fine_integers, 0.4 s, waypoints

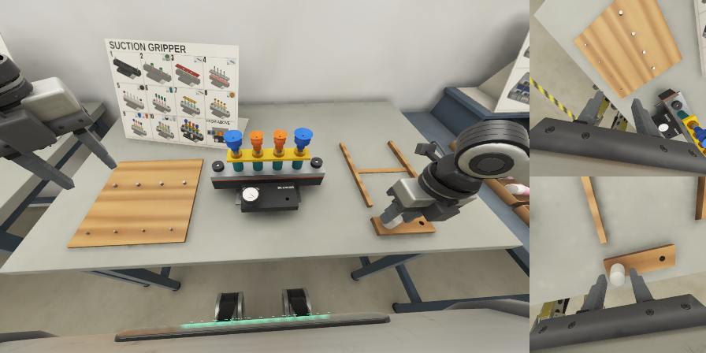R 271 -312 50, 0 0 -100, -1 -100 0, 40. L 313 272 204, 0 0 -100, 64 -77 0, 51. Base. Head -3 52. Camera 115 -4 422, 61 -3 -79, -5 -100 0
27147,-31195,5006,-31406,113,14,4013,31257,27219,20420,29501,10679,1,5100,0,0,0,-532,9088

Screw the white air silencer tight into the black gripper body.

27139,-31192,4976,-31407,113,-4,1714,31243,27262,20418,29546,10657,35,5100,15,-16,-5,-527,9077
